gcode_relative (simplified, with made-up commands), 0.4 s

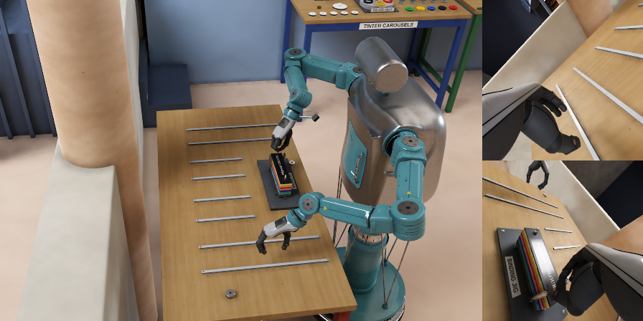R 390 -123 119, -1 -1 -100, 84 55 -1, 0, tips 18 39 107, 19 53 108, 6 43 74. L 511 348 85, 0 0 -100, -100 1 0, 51, tips 15 -13 125, 21 -79 125, 4 -80 126. Base. Camera 819 1476 1333, -13 -78 -61, -99 15 2

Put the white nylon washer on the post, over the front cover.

T1 G91 G1 X-13.1 Y-12.6 Z3.9 A-0.1 B-0.1 C12.8 S19.2
T1 M100 (thumb) -1.2 -12.4 -1.0
T1 M100 (index) -2.3 15.2 -1.0
T2 G91 G1 X0.0 Y0.0 Z0.0 A0.0 B0.0 C0.0 S51.4
